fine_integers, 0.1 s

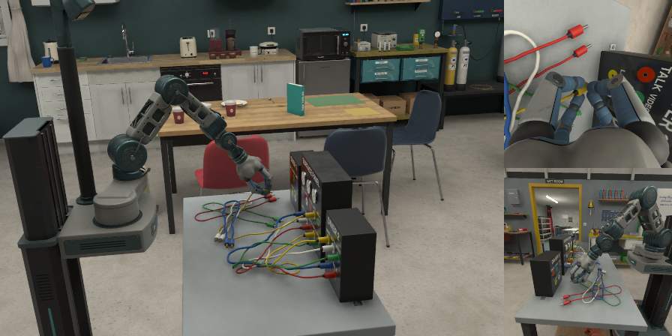R 589 313 90, 58 6 -81, 64 -65 41, 11, tips 0 -20 157, 10 0 153, 0 10 153, -22 0 158. Base. Camera 348 -1524 862, 9 93 -35, 99 -11 -3
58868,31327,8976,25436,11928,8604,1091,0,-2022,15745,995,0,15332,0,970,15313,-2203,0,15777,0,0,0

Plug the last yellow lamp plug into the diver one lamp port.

61936,31592,7978,24586,10401,10172,0,0,-222,14845,-505,0,14432,0,-530,14413,597,0,14277,5,0,-4
